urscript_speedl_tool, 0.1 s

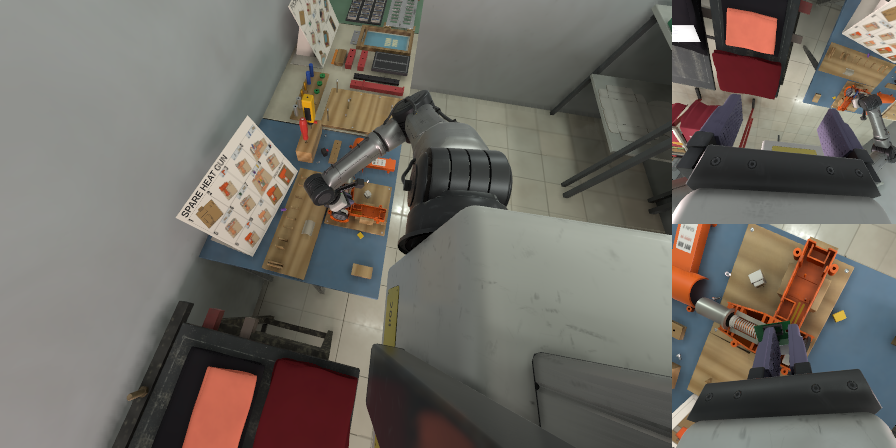R 40 729 375, 53 82 21, 36 1 -93, 14. L -310 190 -121, 0 100 0, 17 0 98, 94. Base. Head -80 69. Camera 1711, 0 93 36, 100 0 0

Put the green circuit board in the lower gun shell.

speedl(in_tool([0.080, 0.071, 0.092, 0.41, -0.31, -1.22]), a=5) # right
rq_move(230) # right
speedl(in_tool([0.000, 0.000, 0.000, 0.00, 0.00, 0.00]), a=5) # left
rq_move(0) # left
set_base([0.000, 0.000, 0.00])
set_head([0.00, 0.00])
